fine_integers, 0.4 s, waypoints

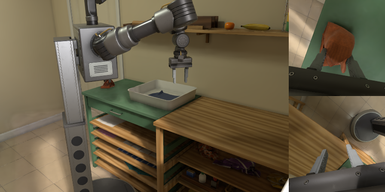R 432 -290 332, 0 0 -100, -98 22 0, 48. L 249 816 63, 10 8 -99, 65 -76 0, 52. Base. Camera -150 -1420 704, 30 89 -34, 94 -33 -4
43241,-28954,33237,-19669,24475,-43,4842,24895,81577,6299,-28980,-10725,-1883,5159,0,0,0

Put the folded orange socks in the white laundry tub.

43246,-28982,33239,-19670,24475,-43,4842,24052,80935,5575,-28991,-10724,-1893,4859,1,0,-1
